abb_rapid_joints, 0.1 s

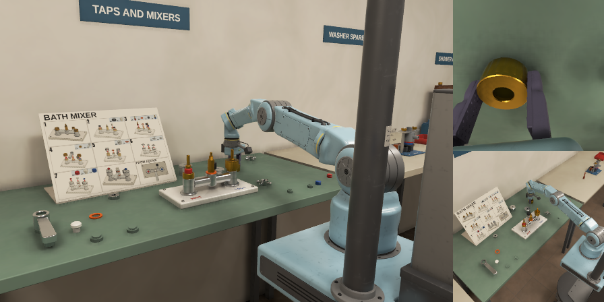R joints 11 74 2 32 -28 88 -58, 770 -137 21, 0 0 -100, -37 93 0, 47. Torso joints 532. Base. Camera -388 697 397, 80 -56 -21, -57 -82 1
MoveAbsJ [11.4,74.3,1.8,31.8,-27.5,87.9,-58.0], vmax, fine, tool0;
g_MoveTo 47.5;
Set_torso [531.9];
Set_base [0.0,0.0,0.0];

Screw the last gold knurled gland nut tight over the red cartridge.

MoveAbsJ [11.4,74.1,1.8,32.2,-27.5,87.6,-57.9], vmax, fine, tool0;
g_MoveTo 37.4;
Set_base [0.0,0.1,0.0];
